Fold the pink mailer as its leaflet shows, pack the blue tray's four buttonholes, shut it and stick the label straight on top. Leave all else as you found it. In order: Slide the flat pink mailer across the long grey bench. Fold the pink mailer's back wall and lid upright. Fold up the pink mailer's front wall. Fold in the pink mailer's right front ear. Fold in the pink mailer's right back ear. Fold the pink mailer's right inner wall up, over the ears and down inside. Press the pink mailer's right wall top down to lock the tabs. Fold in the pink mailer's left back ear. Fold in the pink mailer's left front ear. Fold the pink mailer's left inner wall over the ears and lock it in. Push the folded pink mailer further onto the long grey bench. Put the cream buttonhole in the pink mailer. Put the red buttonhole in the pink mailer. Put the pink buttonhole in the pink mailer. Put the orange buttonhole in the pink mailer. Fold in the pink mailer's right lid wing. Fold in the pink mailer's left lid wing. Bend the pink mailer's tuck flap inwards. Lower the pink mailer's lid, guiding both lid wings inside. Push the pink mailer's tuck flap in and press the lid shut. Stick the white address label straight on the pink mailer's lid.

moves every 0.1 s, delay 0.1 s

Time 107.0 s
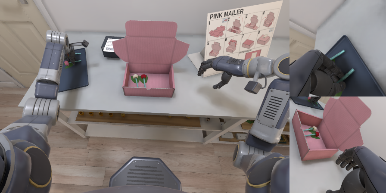C558 R567604337487598515435480573062t515509624i521586625m504585625r487586622l473588609e590619265 L400635398482598494530500405004t515466625i521446626m504447625r487444622l473443610e417600299

L500498498t501486495m500502499r501502499
L500486498t501488496r500501500
L500472499t500491498l500501499
L500467499t499493498m501500500r500502499
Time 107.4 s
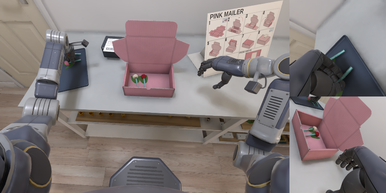C558 R567604337487598515435480573062t515509624i521586625m504585625r487586622l473588609e590619265 L400633398482598494530500405003t516464624i521445626m504447624r487444622l473449610e417600299

L500470499i500506498
L500482499
hold
L500499499
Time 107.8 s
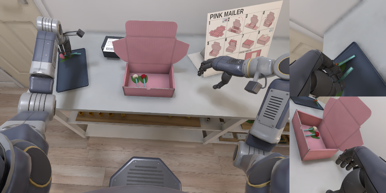C558 R567604337487598515435480573062t515509624i521586625m504585625r487586622l473588609e590619265 L399622398482598494530500405003t516464624i521445626m505447624r487444622l472450609e416596302

hold
L502499498
L508497492500505499500e496504494
L516495485500510498500e494509489
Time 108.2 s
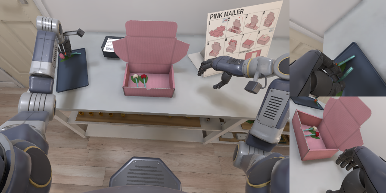C558 R567604337487598515435480573062t515509624i521586625m504585625r487586622l473588609e590619265 L400622397482598494529500404003t516464624i521445626m505447624r487444622l472450609e416596302

L522493480500514497500
L526492477500517496500t500491497i499507498m499501500
L527492476500518495500t500489497
L527492477499518495500
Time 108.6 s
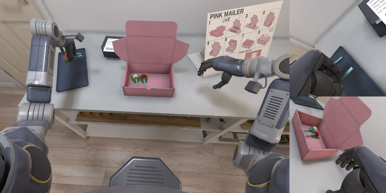C558 R567603337487598515435480573062t515509624i521586625m504585625r487586622l473588609e591619265 L410619389486599498507500400003t516464624i521445626m504447625r487444622l472450609e414602296

L527492477499518496500i500508497
L527492476499518496500
L527492476499518495500
L527492477499518495500
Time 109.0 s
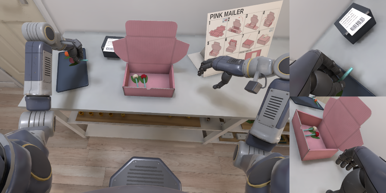C558 R567604337487598515435480573062t515509624i521586625m504585625r487586622l473588609e590619265 L422616379492600501480499402003t516464624i521446626m504447625r487444622l472450609e414606290

L527492476499518496500
L527492476500518495500
L527492477500518495500
L528492477499518496500e499501498
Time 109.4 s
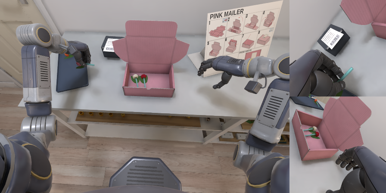C558 R567604337487598515435480573062t515509624i521586625m504585625r487586622l473588609e590619265 L434612369498600502455501411003t516464624i521446626m504447625r487444622l472450609e415609287

L528492477499518496500
L528492478499518496500
L532494481500518497500
L537496485501518498500t499491497i499506498
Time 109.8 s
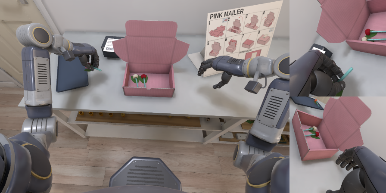C558 R567603337487598515435480573062t515509624i521586625m504585625r487586622l473588609e591619265 L447609360504600501433503426003t516464624i521446626m504447625r487444622l472450609e415610287

L542498490502518500500t499492497i499505498
L545499494504518501500t499493497
L548500496504518502500t499493498
L549501497504517503500
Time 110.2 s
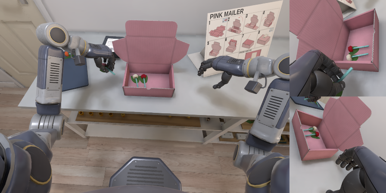C558 R567603337487598515435480573062t515509624i521586625m504585625r487586622l473588609e590619265 L466609356504600504415506448003t515464624i521445626m504447625r487444622l472450609e419611290

L548500498505517503500
L548500498505517502500t499491497e513491517
L548501498505517502500
L548501498505518502500i500506498
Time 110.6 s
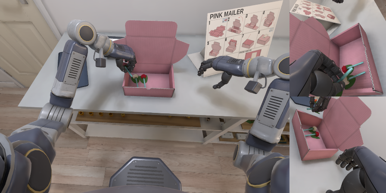C558 R567604337487598515435480573062t515509624i521586625m504585625r487586622l473588609e590619265 L487609356501600510404504472003t515464624i521445626m504448625r487444622l472450609e425608297

L548501497505518502500t499490497i500507498r501503499
L547503498505517502500
L540513500504514502500
L530525502504510501500m501501499
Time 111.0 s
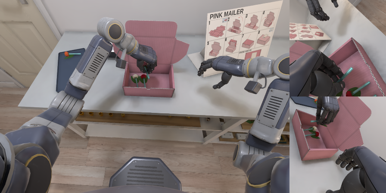C558 R567604337487598515435480573062t515509624i521586625m504585625r487586622l473588609e590619265 L508611355501599517400501498003t515464624i521445626m504447625r488444622l472450609e434603305

L515535504502506501500
L504539504501502500500
L499535504
L499528502t500491498i500506498r500502499e497509492
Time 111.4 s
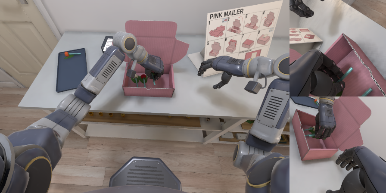C558 R567604337486598515435479573062t515509624i521586625m504585625r487586622l473588609e590619265 L514626357501598519400499506003t515464624i521446626m505447624r488444622l472450609e439606304

L499520501t499493498i500505498m499500500e497505494
L499515500
L499508499
hold
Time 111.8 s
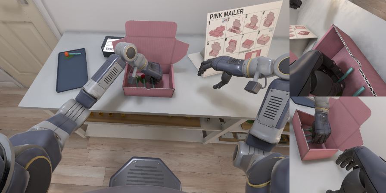C558 R567604337486598515435479573062t515509624i521586625m504585625r487586622l473588609e590619265 L514635358501598519400500506003t515465624i522446626m504447624r488444622l472450609e438609300

hold
Lt500494498i499503499r500501499
L499498499t500498500i500501500
L499496499t500501500i500499500m500499500r500499500l500499500
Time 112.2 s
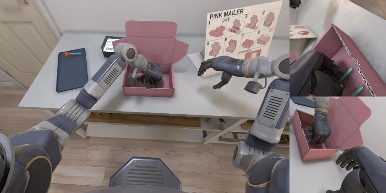C558 R567604337486598515435479573062t515509624i521586625m504585625r487586622l473588609e590619265 L514635358501598519400500506004t515465624i521445626m504447624r488444622l472450609e438609300

L500493499t500502500i500498500m500498500r500498500l500497500
L500481497t500503500i500497500m500496500r500496500l500496500
L499467495t500504500i500496500m500495500r500495500l500495500
L499456494t500511500i500487500m500486501r500488500l499485500
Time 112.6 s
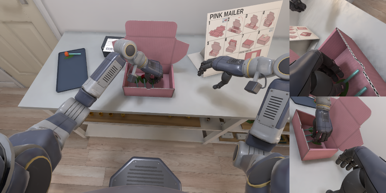C558 R567604337486598515435479573062t515509624i521586625m504585625r487586622l473588609e590619265 L514629357501598519400500506009t515468625i521442626m504444624r488441621l473446609e438608301

L496452493499499500500t500512500i500485500m500486501r500489500l499480501
L482460495498494499500t500509500m500487501r500489500
L466473497497488498500i500495499l501491500
L456487499496484497500t500501500
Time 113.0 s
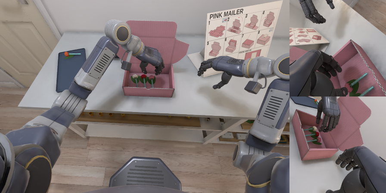C558 R567604337486598515435479573062t515509624i521586625m504585625r487586622l473588609e590619265 L508611355501598518400501499036t515479625i521428626m504428626r487428622l472426610e437603306

L451496500495483497500e476510483
L450500500494483497500
L450501501495482497500
L450501501495482498500
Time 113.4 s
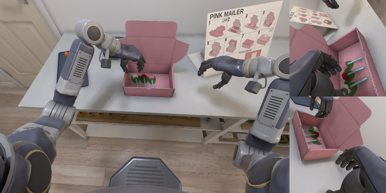C558 R567604337486598515435479573062t515509624i521586625m504585625r487586622l473588609e590619265 L488609356502599511404505473038t515480625i521427625m504427626r487426622l473424609e427607299

L450501500495483498500
L451501500495483497500
L451500501495482497500
L451501504496482498500
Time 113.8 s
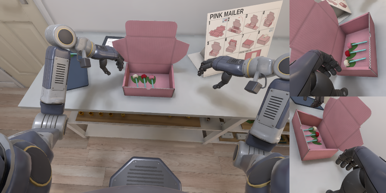C558 R567604337486598515435479573062t515509624i521586625m504585625r487586622l473588609e590619265 L466610356505600504415506448038t515480625i521427625m504427626r487426622l473424609e421611290

L453502509497482499500e487499490
L457503516499482500500
L460504523501482502500
L463505529503482503500
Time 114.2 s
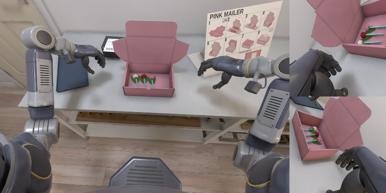C558 R567604337487598515435479573062t515509624i521586625m504585625r487586622l473588609e590619265 L446611362506600502432506427038t515480625i521427625m504427626r487426622l473424609e416611286

L466506533504482504500
L467506534505482504500
L468506534505482504500
L468506534505482504500
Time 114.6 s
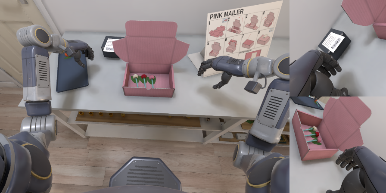C558 R567604337487598515435480573062t515509624i521586625m504585625r487586622l473588609e590619265 L431614376499600508455507411038t515480625i521427625m504427626r487426622l473424609e415609287

L468506534505482504500
L468505535505482504500
L468505535505483504500
L468505535505483504500
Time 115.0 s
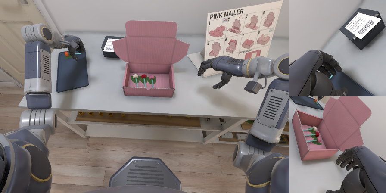C558 R567604337487598515435480573062t515509624i521586625m504585625r487586622l473588609e590619265 L416617392491599513480511403038t515480625i521427625m504427626r487426622l473424609e415606292

L468506534505482504500e500486515
L469506534506482505500e501483517
L471505533505483504500
L476503527504486503500
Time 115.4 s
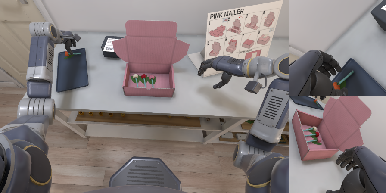C558 R567603337487598515435480573062t515509624i521586625m504585625r487586622l473588609e591619265 L401620407482597515505516401038t515480625i521427625m504427626r487426622l473424609e415599299

L482503521504489503500
L491501511
L498499503
hold
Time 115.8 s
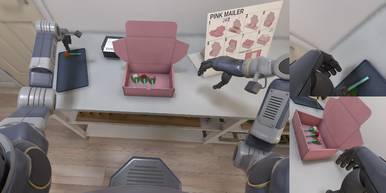C558 R567604336487598515435480573062t515509624i521586625m504585625r487586622l473588609e590619265 L394622414478596516517520404038t515480625i521427625m504427626r487426622l473424609e417593305

hold
hold
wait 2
L502499499
hold
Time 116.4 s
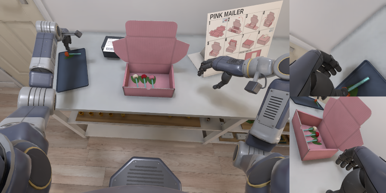C558 R567604337487598515435480573062t515509624i521586625m504585625r487586622l473588609e590619265 L394621415477596516517520404038t515480625i521427625m504427626r487426622l473424609e417593305

hold
hold
L500509499500499500500t500493500i500504501m500506500r500505500l500504500
L501518498
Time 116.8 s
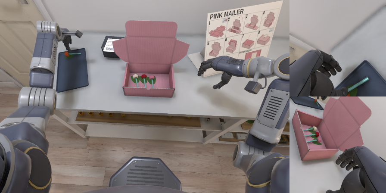C558 R567604337487598515435480573062t515509624i521586625m504585625r487586622l473588609e590619265 L395622415477596516517520404038t515480625i521427625m504427626r487426622l473424609e417593305

L501524498500499500500t500494500i500505500m500506500r500505500l500504500
L501523498t500495500i500507500m500506500r500505500l500504500
L501520498t500495500i500507500m500506500r500505500l500505500
L501516499t500495500i500507500m500506500r500505500l500505500
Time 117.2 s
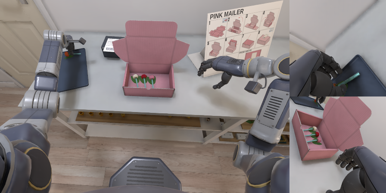C558 R567604337487598515435480573062t515509624i521586625m504585625r487586622l473588609e590619265 L395632414477596516519520404021t515471625i521435626m504435626r487433622l473430609e419596304

L500509499t500495500i500507500m500506500r500505500l500505500
L500502499t500495500i500507500m500506500r500505500l500506500
Lt500495500i500507500m500506500r500505500l500506500
Lt500495499i500508499m500506499r500505500l500506500
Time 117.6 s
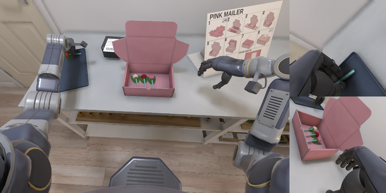C558 R567604337487598516435479573062t515509624i521586625m504585625r487586622l473588609e590619265 L395635415477596516518520404007t515465625i521443626m504443626r487439622l473437609e419597304

Lt500498499i499503499m500501499r500508500l500508500
Lt501493498i499504498m501501499r500501499l500509500
Lt502488496i499505497m501501499r500503499
L500499498t502486496i500506498m500502499l500502499
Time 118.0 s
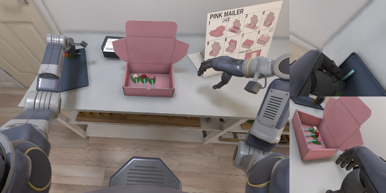C558 R567604337487598515435480573062t515509624i521586625m504585625r487586622l473588609e590619265 L395635415477596516518521404004t515465625i521446626m504446625r487442622l472446610e420597304

L500486498i500507498r501502499l501502499
L500472498t501488496m500502499r501502499
L500466499t500489496i499509496
L500471499t499492497i499508497r499500500
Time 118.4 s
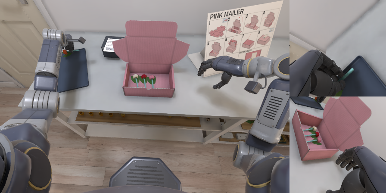C558 R567604337487598515435480573062t515509624i521586625m504585625r487586622l473588609e590619265 L395628414477596516518520404003t516463624i522444626m504447625r488443622l472448609e419596304

L500482499i499507498m500501500
hold
L500499499r501501500
hold
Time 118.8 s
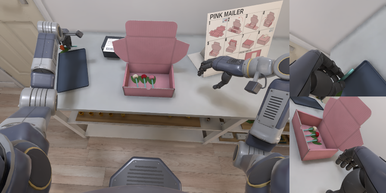C558 R567604337487598515435480573062t515509624i521586625m504585625r487586622l473588609e590619265 L395622414477596516518520404003t515464624i521445626m504447625r487443622l472448609e418593305

hold
hold
L509497489499505499500
L519494479498510498500
L526492471497514498500
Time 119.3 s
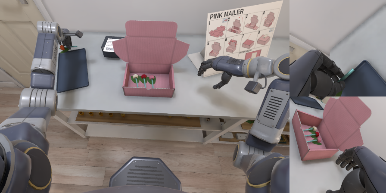C558 R567604336487598515435480573062t515509624i521586625m504585625r487586622l473588609e590619265 L397621413478596516516520403003t515464624i521445626m504447625r488443622l472448609e417595303

L530492467496516497500t499490497i500507497m500501499e493517482
L532492465496517496500t500488497e493514483
L532492465495518496500t500488496i500507497
L533491466495518497500
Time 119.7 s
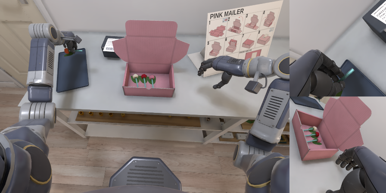C558 R567603337487598515435480573062t515509624i521586625m504585625r487586622l473588609e591619265 L409618400485598516495515401003t515464624i521445626m504447625r488443622l472448609e415603295

L533492466495518496500i499508497m500502499
L533492465495518496500
L532491465496518496500
L532491465496518496500
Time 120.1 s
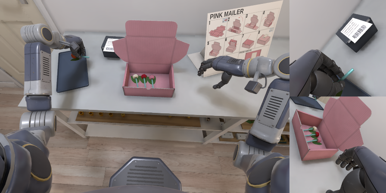C558 R567604337487598515435480573062t515509624i521586625m504585625r487586622l473588609e590619265 L423615385494599512469510405003t515464624i521445626m504447624r488443622l472448609e415607290

L532492466495518496500
L532492466495518496500
L533492466495518497500
L535492467496518497500
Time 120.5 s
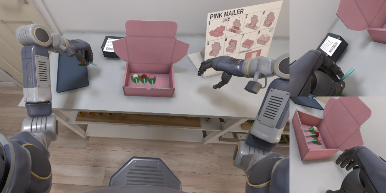C558 R567604337487598515435480573062t515509624i521586625m504585625r487586622l473588609e590619265 L437611370501600507446507416003t515464624i521445626m504447624r488443622l472448609e415610287

L538493470497518497500
L542495477499518498500e505500504
L547497485501518498500
L550499492503518499500t499491497i499507498m500501500
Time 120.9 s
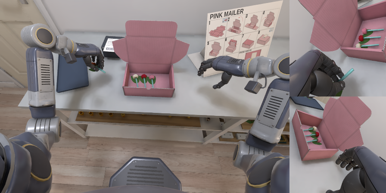C558 R567603337487598515435480573062t515509624i521586625m504585625r487586622l473588609e590619265 L454609358506600503426506433003t515464624i521445626m504447624r488443622l472448609e418611287

L552500495504517499500t498492498i499506498
L552500497505517500500
L552501497506516500500
L552501497506516499500
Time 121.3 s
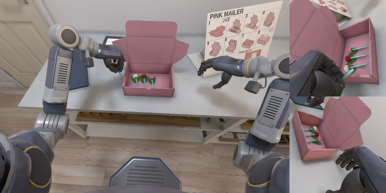C558 R567604337487598515435480573062t515509624i521586625m504585625r487586622l473588609e590619265 L476609356507600507411509456003t515464625i521445626m504447625r488443622l472448609e423611292

L551501497505516499500t500490497i500506498
L551500498505516499500t500488496i500507498
L551500498506517499500r500502499e517490518
L551501497506517500500m501502499e518488518
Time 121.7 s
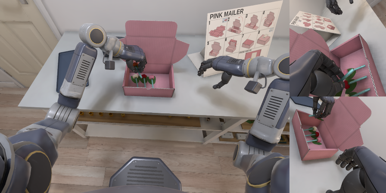C558 R567604337487598515435480573062t515509624i521586625m504585625r487586622l473588609e590619265 L499609355510599512403513480003t515464625i521445626m504447625r488443622l472448609e431609299

L549503498506515500500i499508497
L540514500505512499500
L529527502503509499500
L515535504502505499500
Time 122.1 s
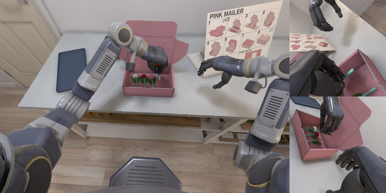C558 R567603337487598515435479573062t515509624i521586625m504585625r487586622l473588609e590619265 L520612355513598517401513503003t515464625i521445626m505447625r488444622l472448609e440605305

L504538505
L498534504
L498527502500500500500t499492498i500505498m500501500r499500500
L499520500
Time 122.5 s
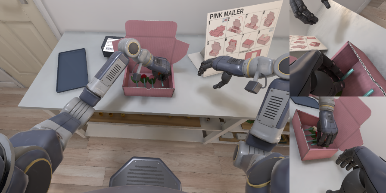C558 R567603337486598515435479573062t515509624i521586625m504585625r487586622l473588609e590619265 L524628357515597518401514508003t515464625i521445626m505447625r488444622l472448609e443609301

L500515499
L499508499r501501500
hold
hold
